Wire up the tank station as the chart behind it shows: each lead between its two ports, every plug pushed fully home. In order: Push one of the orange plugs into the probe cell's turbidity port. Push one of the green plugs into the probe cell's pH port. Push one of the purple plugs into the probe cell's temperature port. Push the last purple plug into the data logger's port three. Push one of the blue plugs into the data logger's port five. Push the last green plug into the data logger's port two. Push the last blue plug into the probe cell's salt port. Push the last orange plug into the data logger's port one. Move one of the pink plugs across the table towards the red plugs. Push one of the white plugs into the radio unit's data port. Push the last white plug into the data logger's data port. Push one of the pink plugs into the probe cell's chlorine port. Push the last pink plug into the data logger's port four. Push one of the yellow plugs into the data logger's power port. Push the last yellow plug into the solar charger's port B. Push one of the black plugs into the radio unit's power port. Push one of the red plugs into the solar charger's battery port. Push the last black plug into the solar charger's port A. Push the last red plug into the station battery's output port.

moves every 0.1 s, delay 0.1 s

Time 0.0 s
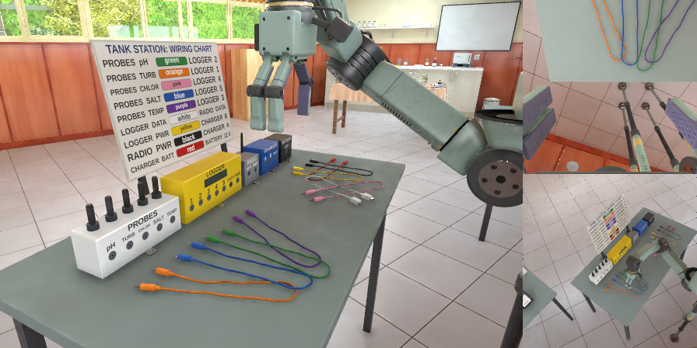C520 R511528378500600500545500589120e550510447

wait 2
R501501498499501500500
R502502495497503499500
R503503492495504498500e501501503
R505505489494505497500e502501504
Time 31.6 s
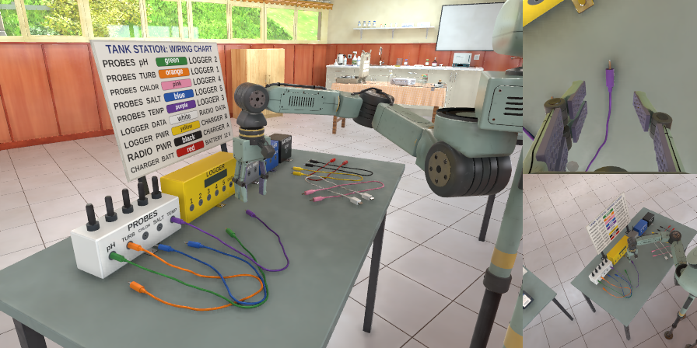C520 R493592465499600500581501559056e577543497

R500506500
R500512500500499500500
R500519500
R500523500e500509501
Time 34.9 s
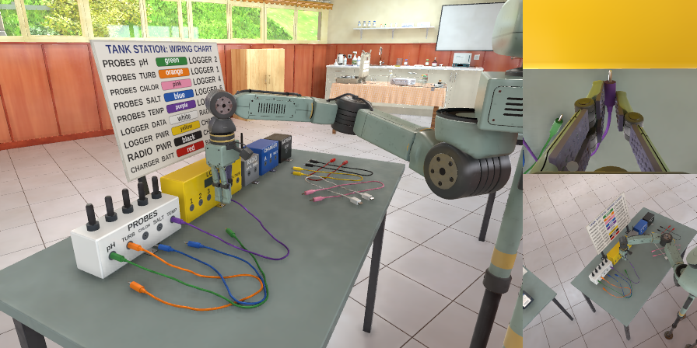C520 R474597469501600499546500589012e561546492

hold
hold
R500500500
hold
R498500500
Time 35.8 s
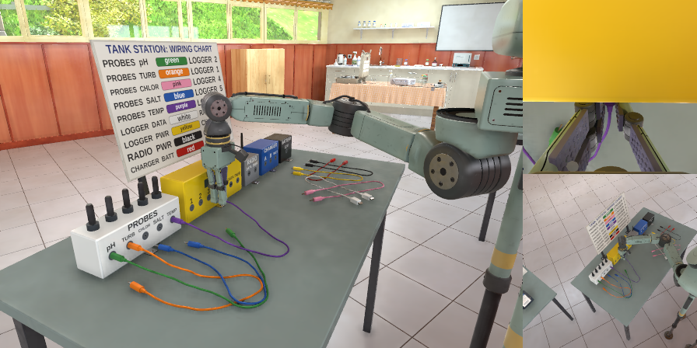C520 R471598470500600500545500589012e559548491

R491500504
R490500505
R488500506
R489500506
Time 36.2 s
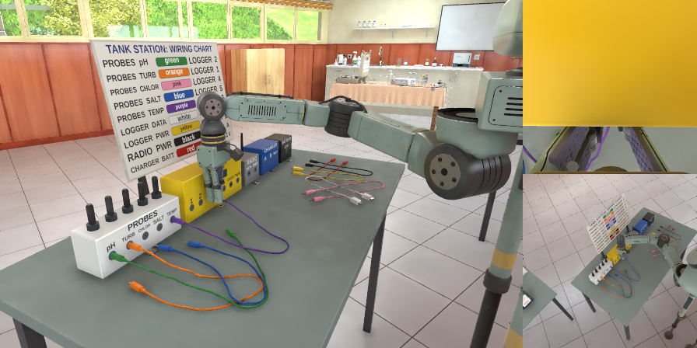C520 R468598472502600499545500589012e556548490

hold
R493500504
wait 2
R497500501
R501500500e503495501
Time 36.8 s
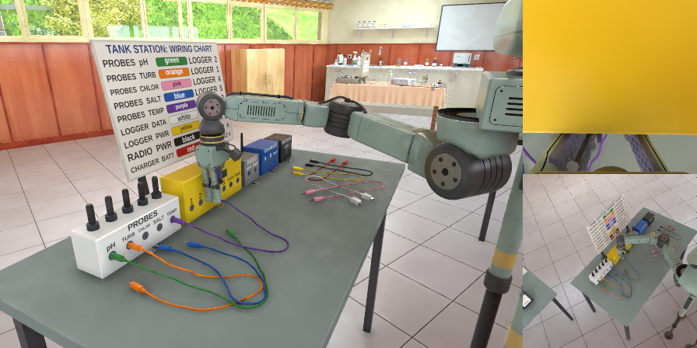C520 R467598472500600500544500590012e555548489

R501500499e503497501
Re500500500
hold
hold
R501500500500500500513
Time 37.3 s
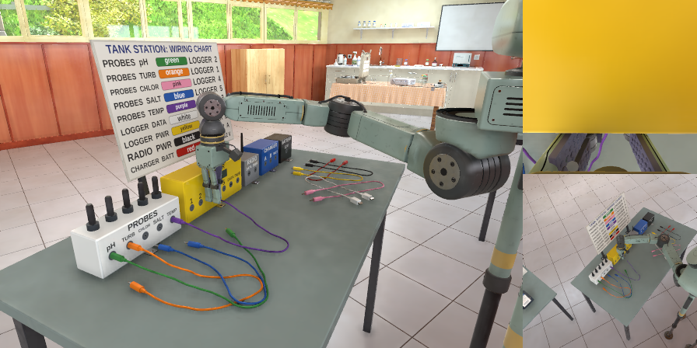C520 R467598472500600500545500589012e556547489

hold
hold
hold
R501499499
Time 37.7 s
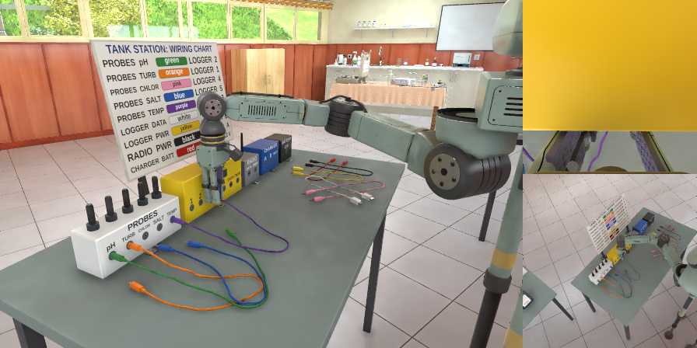C520 R468598472500600500545500589025e556547490

R503495498
R505489496
R508482489
R508478479500499500531
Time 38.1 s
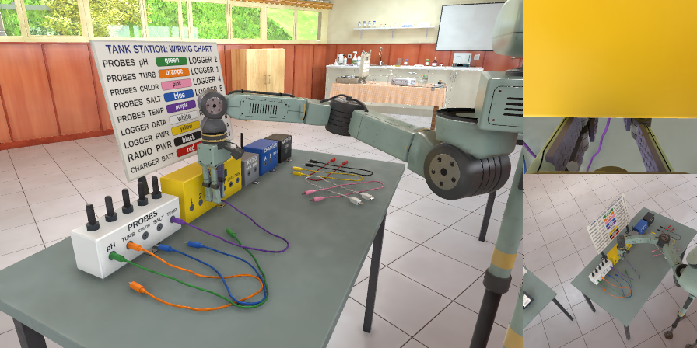C520 R469596471500600500545500589025e557547490

R502484465500497500500e492488494
R494492451500496499500e483492489
R488498442500496499500e474496484
R486500438500496500500e469497480
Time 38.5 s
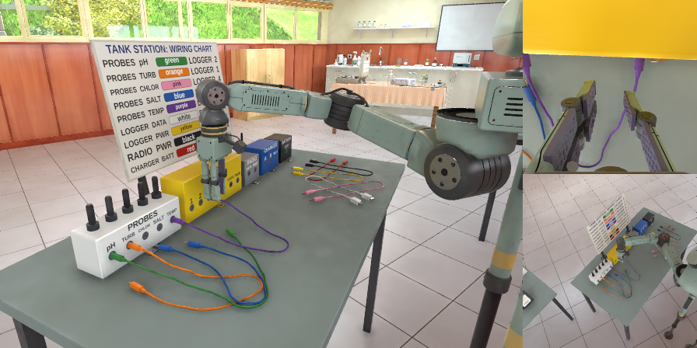C520 R470589457500600500542500591037e554542488

R487503441500495500500e470499479
R488505446499495500500e472501479
R491507461499497500500
R495507476
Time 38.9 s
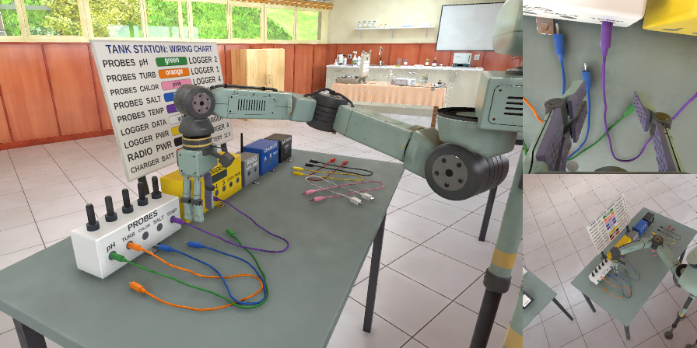C520 R465590432500600500535499594056e541542478

R498504490
hold
R500500500
hold
R500501500500499500474
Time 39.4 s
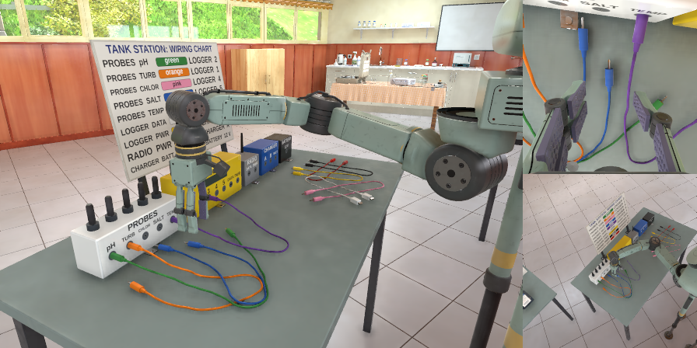C520 R463592425500600500535500594056e537543476

R500504500
R500508500500499500500
R499515500500499500500
R499522500
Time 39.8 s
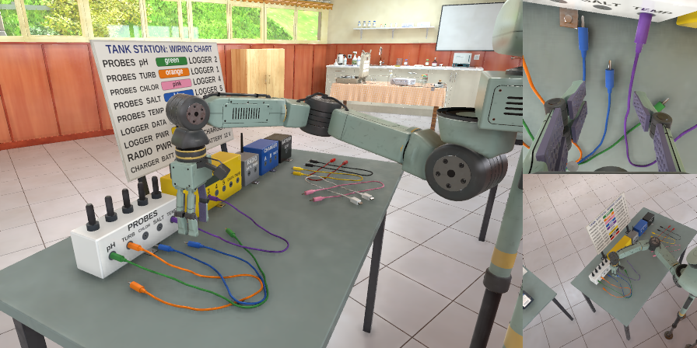C520 R463595425500600500533500594056e537544476

R500525500
R500524500e501509502
R501518500
R500510500
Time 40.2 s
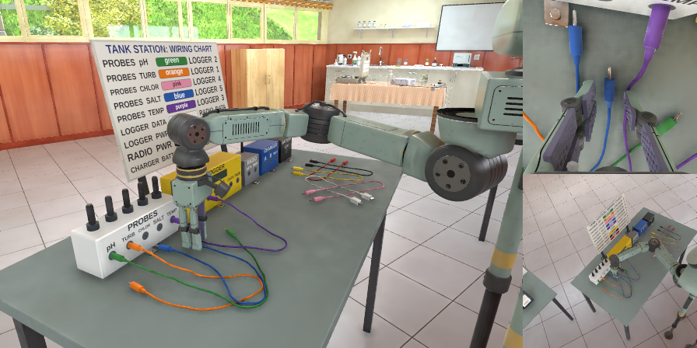C520 R463605425500600500533500594030e537549476

R500506500
hold
hold
R501503499500500500470
hold
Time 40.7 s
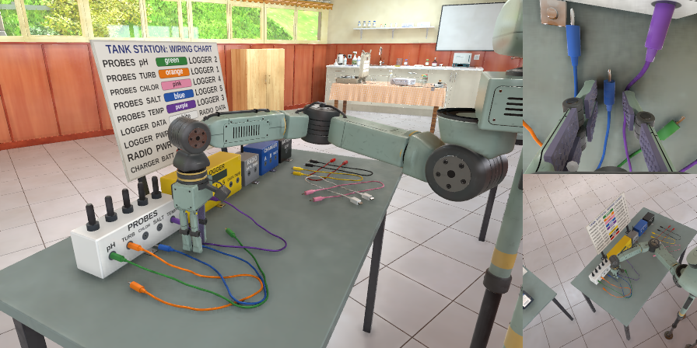C520 R463606425500600500533500594030e537549476

hold
R500503499
hold
hold
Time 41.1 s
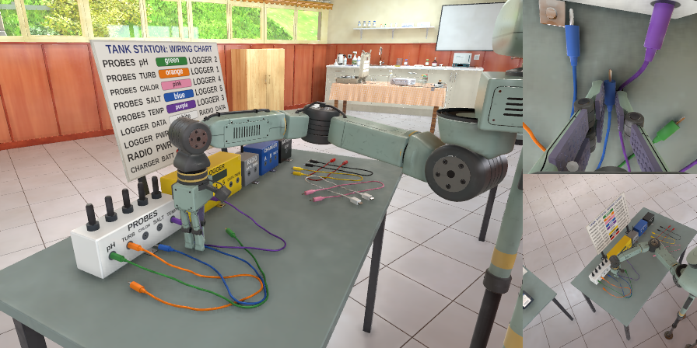C520 R463606425500600501533499594013e537549477

hold
hold
R500499499
R500494499
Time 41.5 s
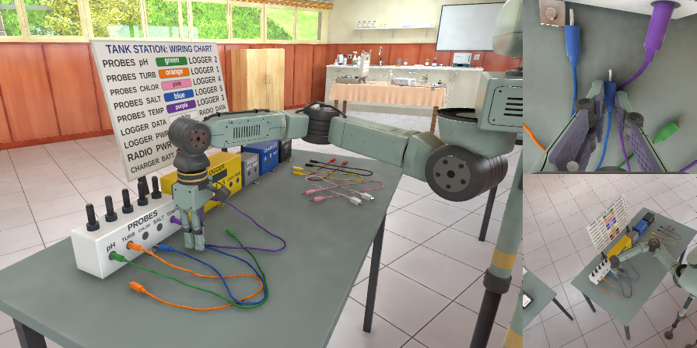C520 R463606425500600501533499594012e537549477

R500482499
R501468500
R501459501e501478497
R501456502e503474497
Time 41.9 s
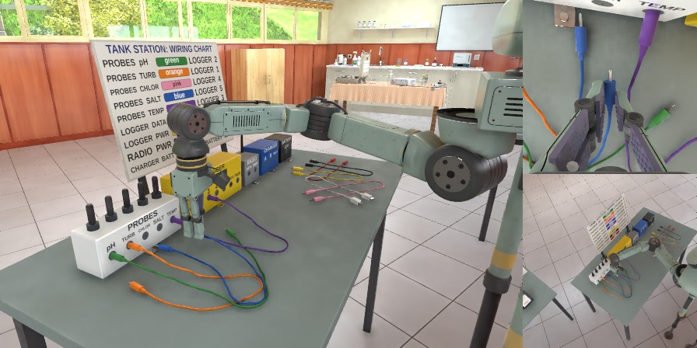C520 R463599425500600500533500594012e537547476

R507463508
R516474518500501500500
R525487530500502500500
R533495540500503499500e539500528
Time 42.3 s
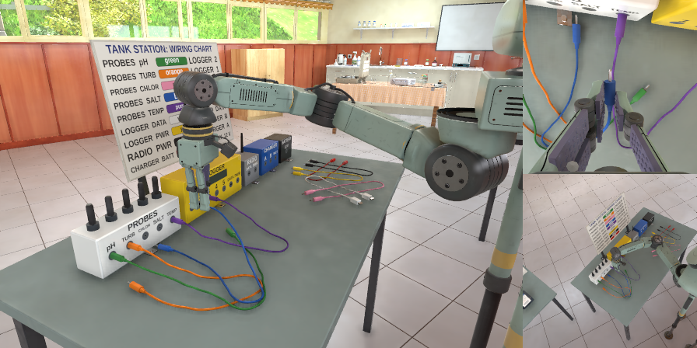C520 R467583429499600500533500594012e541538478

R540499546500503499500e547502530
R542500549499503499500e553495527
R542501549500503499500e557488522
R542500548500503499500e556492518
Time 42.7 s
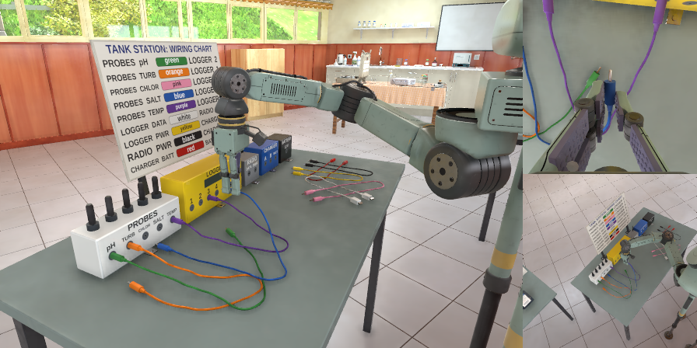C520 R485582451499600500538500592012e561538490

R539500544500503499500e549500514
R532500538e541504510
R520501531500502499500
R503500525
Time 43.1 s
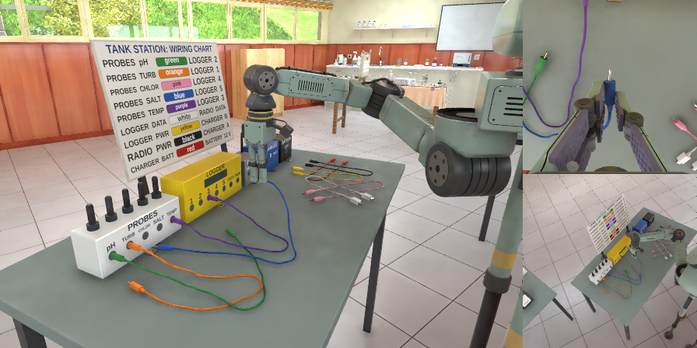C520 R500582469499600500541500591012e583537497

R485501523501502499500
R470503526501502500500
R465509526500502500500e473502495
R468518523
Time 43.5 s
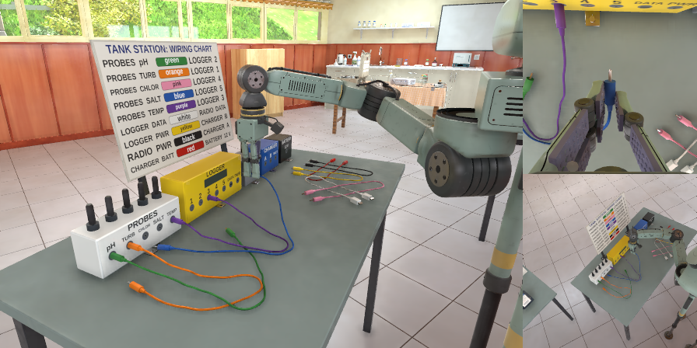C520 R492583480501600499544500590012e581538497

R475525516501501501500
R482530510
R489527506
R494520503
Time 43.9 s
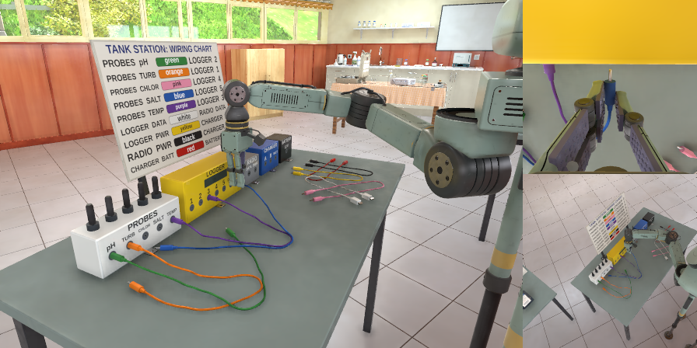C520 R482594486501600500545500589012e572543496

R497510501
R498504500
R499501500
hold
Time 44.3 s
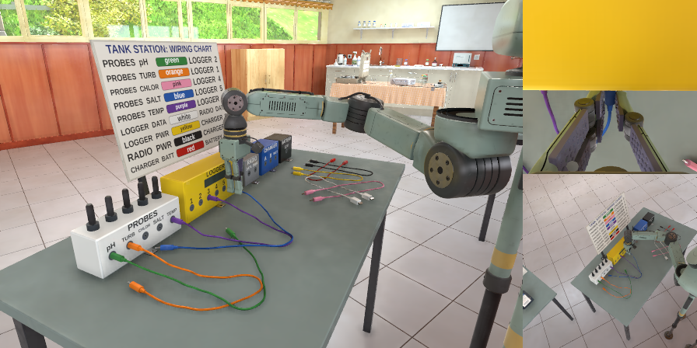C520 R481598487500600500545500589012e570546496

hold
R498500501
R495500502
R495500503
R495500503
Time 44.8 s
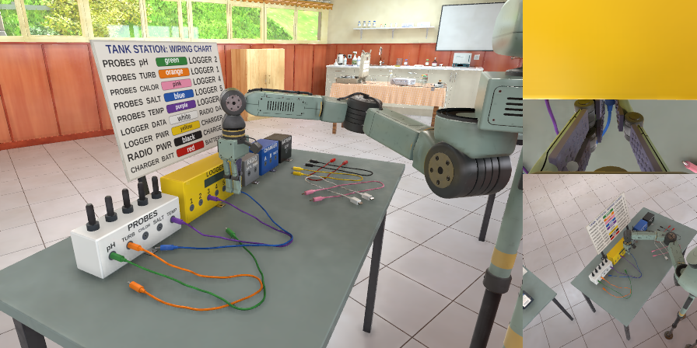C520 R480598487500600500545500589012e569546495

R493500504e493495497
R490500505e490495496
R488500506e489499496
R488500507
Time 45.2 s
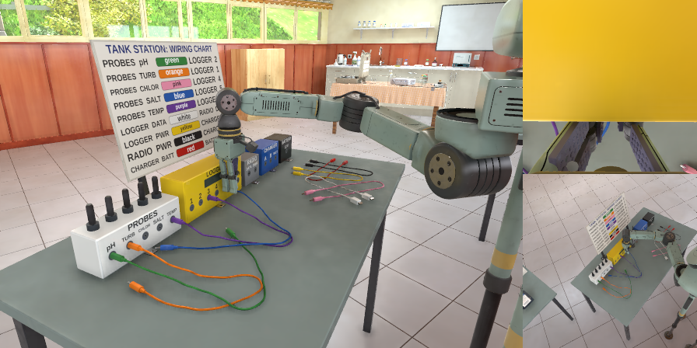C520 R477598489502600499545500589012e566545494

R489500506
hold
hold
R497500502
R500500500
